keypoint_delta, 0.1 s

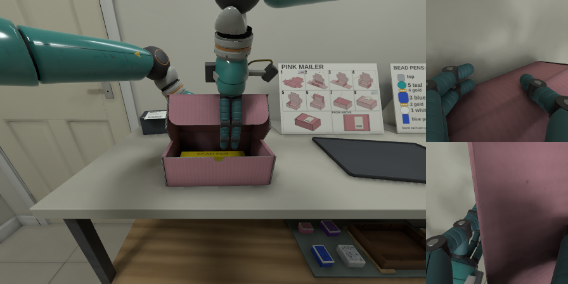R 32 107 351, 0 91 41, 3 41 -91, 83, tips 0 -30 147, 12 71 146, -12 70 146. L -17 181 431, 52 85 12, 85 -49 -20, 60, tips 0 39 146, 12 -38 147, -12 -38 147. Base. Head 0 25. Camera 1053, 0 42 91, 100 0 0

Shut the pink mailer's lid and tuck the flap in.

R501509514500522468500495492t500514497i500493502m500499500 L501501499503498498496502501t500501500i500500499m500500500 B500500500
